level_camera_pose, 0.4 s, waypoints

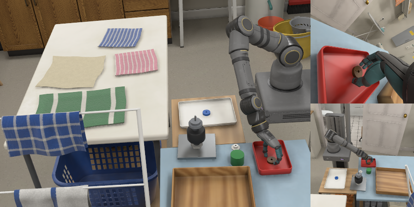R 322 1201 1229, -4 99 -11, 58 -7 -81, 40, tips 13 13 105, 18 66 106, 3 65 105. Base. Camera 1221, -6 59 80, 100 10 0
R580800557496599489558493419040t500500500i500500500m500500500 B500500500

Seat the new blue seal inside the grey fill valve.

R579790560495599487550491414053t500493500i500506500m501507500
